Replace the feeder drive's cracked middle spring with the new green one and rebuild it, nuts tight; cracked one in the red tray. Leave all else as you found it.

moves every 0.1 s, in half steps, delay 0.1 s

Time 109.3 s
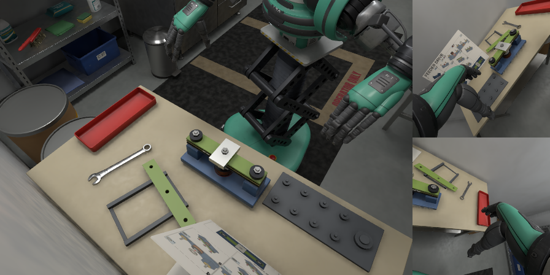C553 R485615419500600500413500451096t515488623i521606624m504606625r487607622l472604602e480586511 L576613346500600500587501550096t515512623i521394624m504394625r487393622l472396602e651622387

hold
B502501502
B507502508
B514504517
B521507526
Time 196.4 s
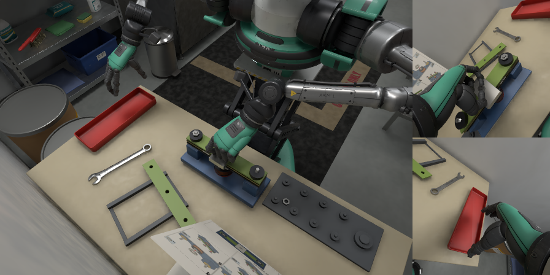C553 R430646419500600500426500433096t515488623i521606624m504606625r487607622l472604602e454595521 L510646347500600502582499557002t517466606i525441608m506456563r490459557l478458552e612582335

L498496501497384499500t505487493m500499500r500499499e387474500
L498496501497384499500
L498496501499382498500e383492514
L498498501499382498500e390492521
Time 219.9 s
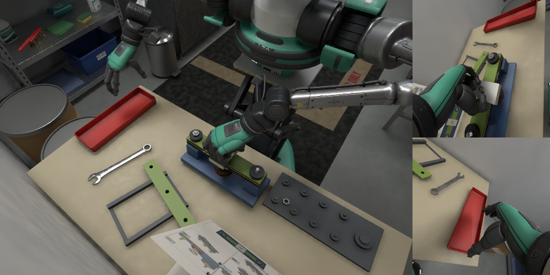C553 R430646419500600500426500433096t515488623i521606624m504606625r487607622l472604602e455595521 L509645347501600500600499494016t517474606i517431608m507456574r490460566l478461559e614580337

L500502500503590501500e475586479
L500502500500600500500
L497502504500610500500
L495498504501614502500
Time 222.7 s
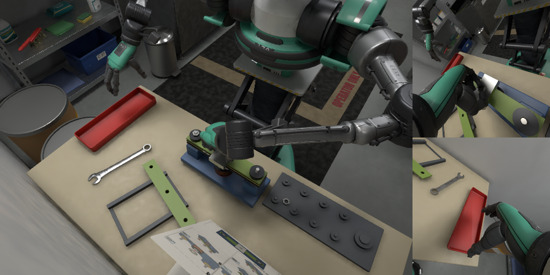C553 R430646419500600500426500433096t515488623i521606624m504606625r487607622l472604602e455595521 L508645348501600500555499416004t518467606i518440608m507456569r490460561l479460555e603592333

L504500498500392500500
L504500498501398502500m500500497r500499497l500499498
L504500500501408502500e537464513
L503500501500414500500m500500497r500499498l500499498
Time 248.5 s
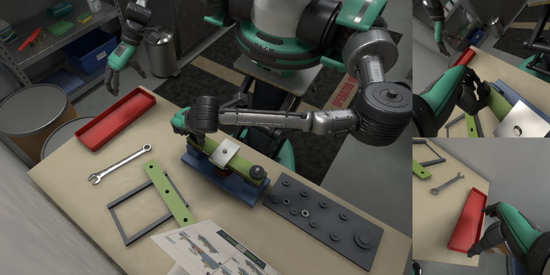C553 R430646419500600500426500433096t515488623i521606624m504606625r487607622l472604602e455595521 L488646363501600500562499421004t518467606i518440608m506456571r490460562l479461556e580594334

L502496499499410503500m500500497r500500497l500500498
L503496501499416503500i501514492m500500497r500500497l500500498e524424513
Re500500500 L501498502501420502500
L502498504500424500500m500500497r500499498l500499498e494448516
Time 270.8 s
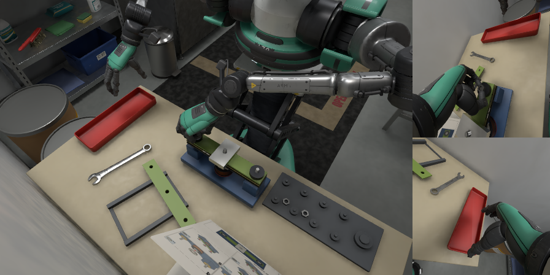C553 R430646419500600500426500433096t515488623i521606624m504606625r487607622l472604602e455595521 L489646362501600501596499529003t517467606i518440608m507456564r491460558l479460552e588575336

L498496501498388501500
L498494501497384499500
L498494501499382498500r500499499l500499499e398490537
L496496502499382498500
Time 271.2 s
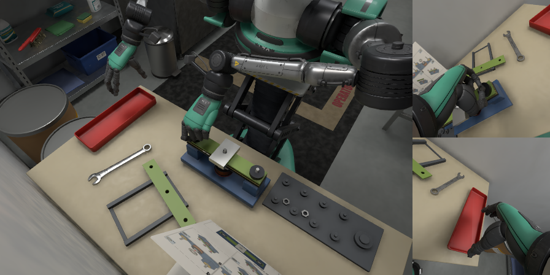C553 R430646419500600500426500433096t515488623i521606624m504606625r487607622l472604602e455595521 L490646363499600501545499589004t517467606i518441608m507455563r490459557l478459552e572574341

L496496502499382498500e404498550
L496496502499382498500r500498499e412504553
L498496501498382496500e423508552
L499496503498392496500e440498551
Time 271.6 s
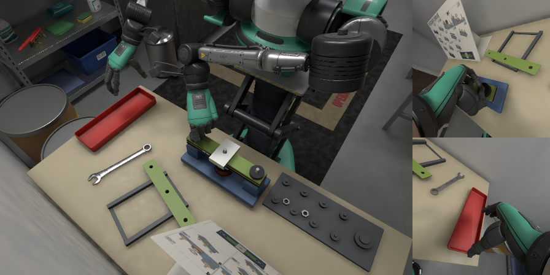C553 R430646419500600500426500433096t515488623i521606624m504606625r487607622l472604602e455595521 L490646364498600500464499593004t516467606i518441608m507455563r490457556l478458551e554575351

L498496501501434497500e463488538
L500496500502474499500
hold
hold
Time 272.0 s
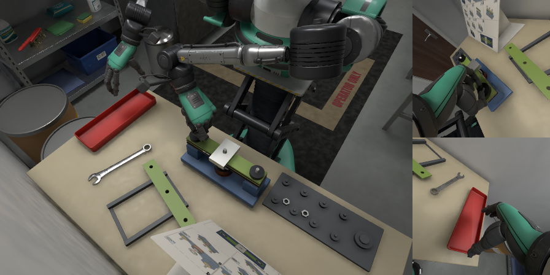C553 R430646419500600500426500433096t515488623i521606624m504606625r487607622l472604602e455595521 L490646364498600500439499579004t516467606i518441608m507455563r490457556l478458551e549574355

L500500500500500500500
hold
hold
hold
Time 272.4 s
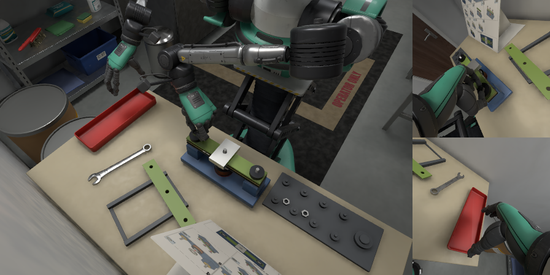C553 R430646419500600500426500433096t515488623i521606624m504606625r487607622l472604602e455595521 L490646364498600499439499579004t516467606i518441607m507455563r490457556l478458551e550573355

L499498498503502496500t503489495i502510495
L499496498503504496500t501496498i501504498
L499496498503506496500t500501500i500499500
L499496498501514497500
L501496497502550499500t500502500i500499499
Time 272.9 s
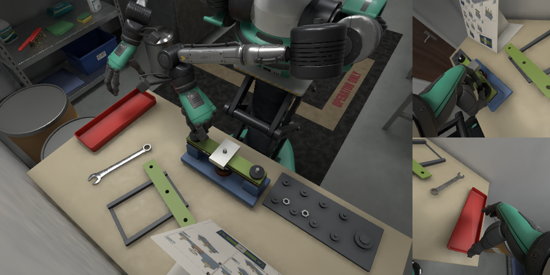C553 R430646419500600500426500433096t515488623i521606624m504606625r487607622l472604602e455595521 L489646364499600499442500581005t516468606i518439608m507455563r490457556l478458551e550573355

L503498496502590499500t500502499i500498499e551472472
L503498496502610499500t500505501i499494500m500500501r500501501l500500501
L501498497501614497500t500508500i499493500m500501505r500502504l500502504e576478460
L501498497501616497500t500507500m500502507l500501503
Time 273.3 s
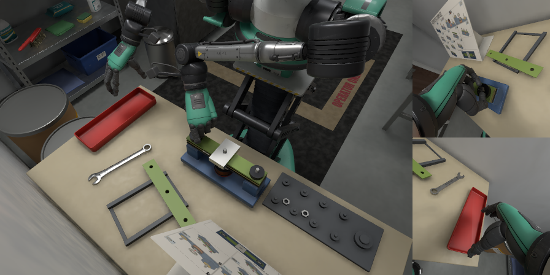C553 R430646419500600500426500433096t515488623i521606624m504606625r487607622l472604602e455595521 L489645363499600500491500600010t516471607i518437607m507455563r490457556l478458551e558569350

L499500498502616499500t501504499m500502508r500502506l501502505e596498455
L499502498502616499500t501499499m499500506r500501504l500500503
L499500498501616502500t501498500r500500504l500500503e596518464
L499498498501606502500t500498500m500499502r500500503l500500502
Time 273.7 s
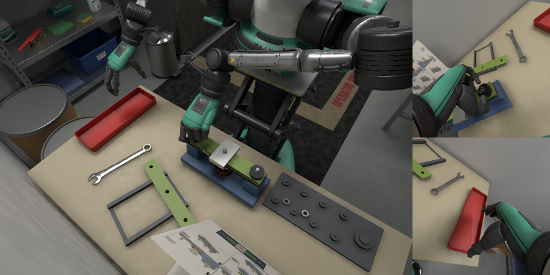C553 R430646419500600500426500433096t515488623i521606624m504606625r487607622l472604602e455595521 L489645363501600501567499574018t517477606i517431607m507457572r490460562l478460556e577569341

L500500500503596501500e557514484
L498500501502588499500t500499500m500500501r500500502
L496498497501582502500l501500501
L495500498503578501500r500500501
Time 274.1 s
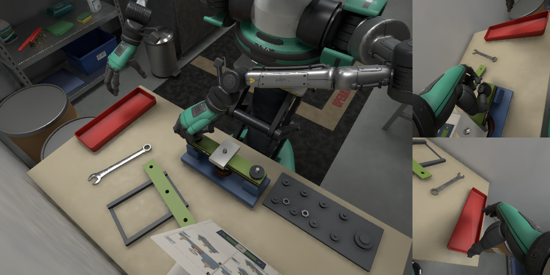C553 R430646419500600500426500433096t515488623i521606624m504606625r487607622l472604602e455595521 L489645363501600500599499511016t517475606i517431607m506456574r490459565l478460558e589572337

L497500499503578501500e503576479
L500502500502584499500l500501501
L500502500500588500500
L497500504501598502500
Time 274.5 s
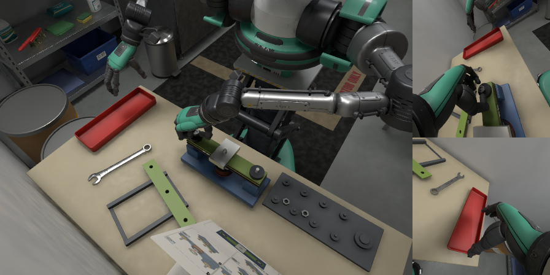C553 R430646419500600500426500433096t515488623i521606624m504606625r487607622l472604602e455595521 L489645362501600500590499455016t517475606i517431607m506457574r490459566l479460559e590585334

L497500504500610500500e426544511
L500500504500616500500
L500500504500618500500e398518533
L502502504500616500500
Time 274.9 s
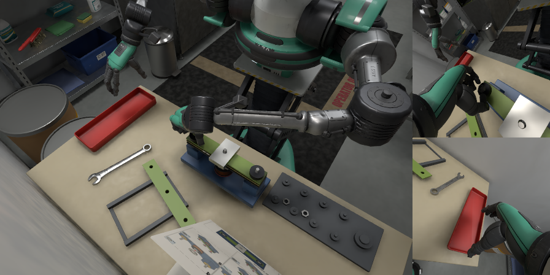C553 R430646419500600500426500433096t515488623i521606624m504606625r487607622l472604602e455595521 L488645363500600499534499406016t517475606i517431607m506457574r490460566l479461560e576595335

L501500502500614500500e400498550
L501498502499580498500
hold
L502500499497508499500
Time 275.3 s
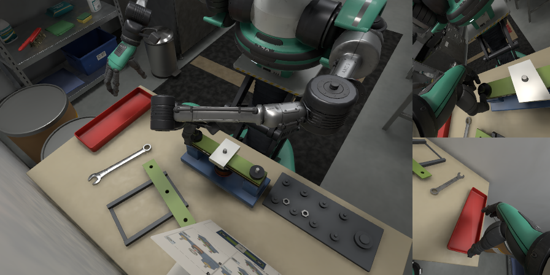C553 R430646419500600500426500433096t515488623i521606624m504606625r487607622l472604602e455595521 L488645364500600501460501409016t517475606i517431607m506457574r490460566l479461560e557596344

hold
hold
L500500500497498499500t500499500i500501500
Lt500495500i500505500
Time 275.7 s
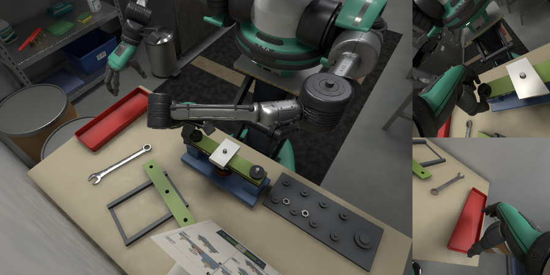C553 R430646419500600500426500433096t515488623i521606624m504606625r487607622l472604602e455595521 L489645364500600500459500409016t517475606i517431607m506457574r490460566l479461560e556596344

hold
Li500505500
L500500500500498500500i500505500
Lt500499500
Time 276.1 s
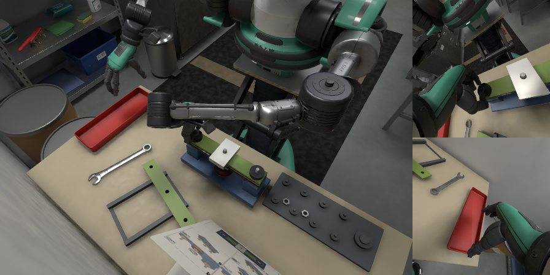C553 R430646419500600500426500433096t515488623i521606624m504606625r487607622l472604602e455595521 L489645364500600499459500409009t517470606i518436608m506457574r490460566l479461560e556596344

L500500500t501498500i501505500
L500498500500492500500t500497500i500499500
L501500497500454500500t500496500i500499500
L500500496500414500500t501497498i501505497m500500499r500500499l500500499e576500460
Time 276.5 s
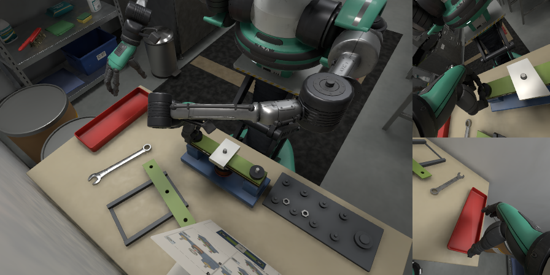C553 R430646419500600500426500433096t515488623i521606624m504606625r487607622l472604602e455595521 L488645364501600499465499406006t517468607i518438608m506457574r490460566l479461560e559596342

L501500497501394502500t501492496i502511495m500500497r500500497l501500497
L501498497501388502500t502488493i503516492e603486460
L501498497500388500500i502514493m500500497r500500497l501499497
L501496497500388500500t502487494i502514493m500500497r500500497l501500497
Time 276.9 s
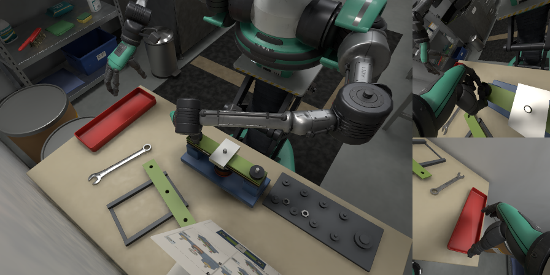C553 R430646419500600500426500433096t515488623i521606624m504606625r487607622l472604602e455595521 L488646363501600499538499408004t517467606i520440608m506457571r490460563l479461557e579594335

L502496499501394502500m500500497e577454490
L502496499500402504500m500500497r500500497l500500498e556428502
L503496501499412503500t502487493m500500497r499500497l500500498
L503496501501418502500e515424517
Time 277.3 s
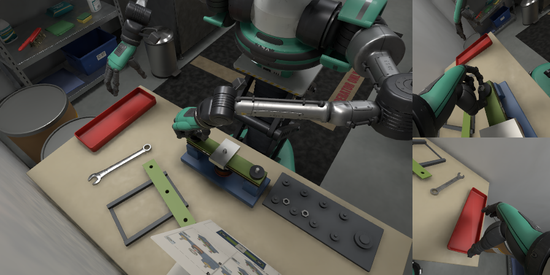C553 R430646419500600500426500433096t515488623i521606624m504606625r487607622l472604602e455595521 L488645362501600500587499450003t516467606i524442608m506456568r491460561l479461554e589585334

L503496501500422500500m500500497r500499497l500499498
L501496502500420500500e489460514
L501496502498416501500
L499496503498410501500t505487492m500499498r499499499l500499499
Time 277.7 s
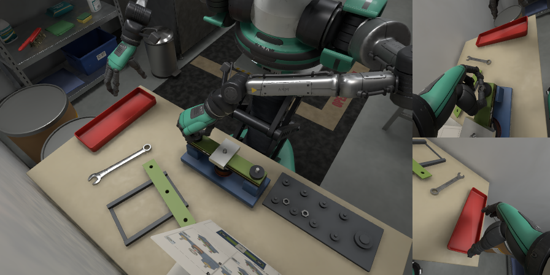C553 R430646419500600500426500433096t515488623i521606624m504606625r487607622l472604602e455595521 L489645362501600501600499506002t516467606i525442608m506456565r490459557l479460552e590573337

L499496503497400499500
L499496503497392499500e415474531
L497496504497388499500t505487493i496513492r500498499l500499500
L496496502497388499500e402486544
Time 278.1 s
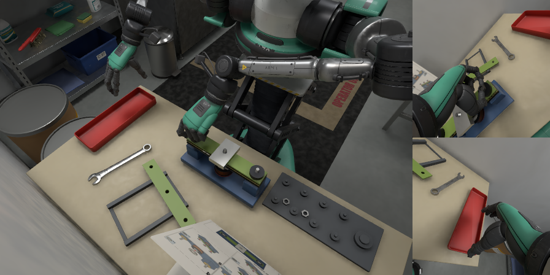C553 R430646419500600500426500433096t515488623i521606624m504606625r487607622l472604602e455595521 L490645363499600501565499576003t516466606i525442608m506455563r490458556l478459551e575568342

L495496503497388499500
L495496503498388496500t506487493i494513491e408510548
L495498503499388498500
L496498502499400498500
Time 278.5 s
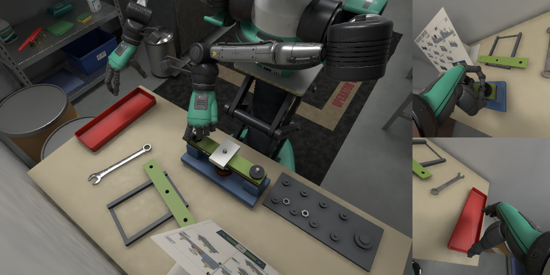C553 R430646419500600500426500433096t515488623i521606624m504606625r487607622l472604602e455595521 L490645363499600501491499600003t517467606i523442608m506455563r490457556l478458551e557570351

L498498501499440498500i500512493
hold
hold
hold
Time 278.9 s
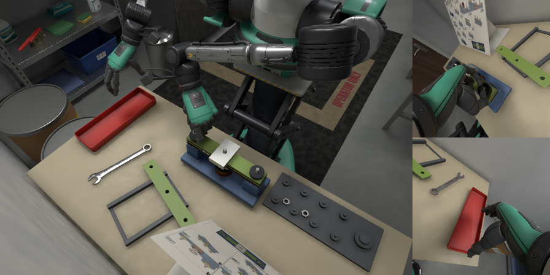C553 R430646419500600500426500433096t515488623i521606624m504606625r487607622l472604602e455595521 L490645364498600500456499590003t520467606i522441608m506455563r490457556l478458551e552572353

Lt503487493i499513492
L496496497501500497500
L496492497i497514491
L496488495
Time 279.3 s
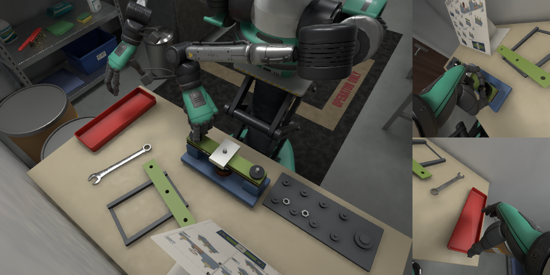C553 R430646419500600500426500433096t515488623i521606624m504606625r487607622l472604602e455595521 L490645364499600500456499590002t519467606i528443608m506455563r490457556l478458551e552572353

L496488497t505487494e503486505
L500488500t502489495i498511493e501486506
L501488502e503494501
L503492501i500510494
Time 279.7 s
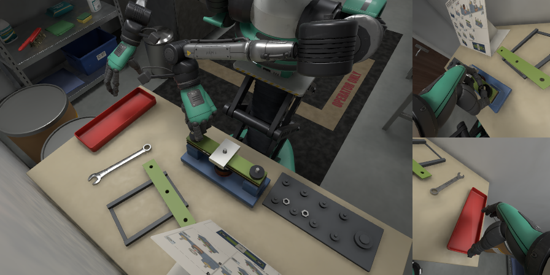C553 R430646419500600500426500433096t515488623i521606624m504606625r487607622l472604602e455595521 L489642363499600500456499590004t523467606i519441608m506455563r490457556l478458551e553570354

Li502509495
hold
hold
L504472498500506500500
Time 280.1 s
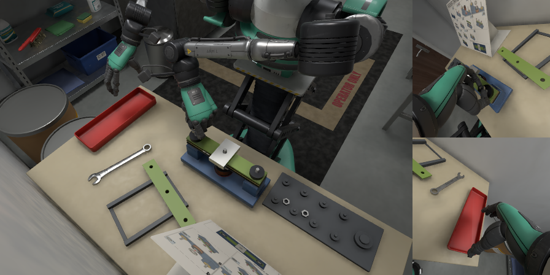C553 R430646419500600500426500433096t515488623i521606624m504606625r487607622l472604602e455595521 L490642363500600501456499590004t523467606i519441608m506455563r490457556l478458551e553570354

L514450491500514500500
L542458471500518500500
L571482453500520500500e584478458
L587496441500522500500t499489494i502511494e604482453
